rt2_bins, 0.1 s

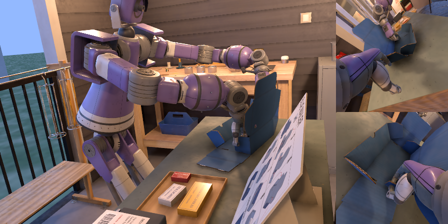R 544 -114 18, -8 -23 -97, 28 93 -24, 0, tips 19 35 106, 20 49 104, 6 45 63, -10 42 56. L 579 219 87, 16 -13 -98, -14 98 -15, 49, tips 15 -3 124, 14 -91 125, 6 -44 74, -10 -40 66. Base. Camera 763 -1093 468, -43 86 -28, 90 41 -11

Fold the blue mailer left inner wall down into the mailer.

0 128 128 128 128 128 128 255 128 128 128 128 128 128 128 128 128 128 128 128 123 120 128 126 130 141 75 127 129 128 128 127 127 128 128 128 128 128 128 128 128 128
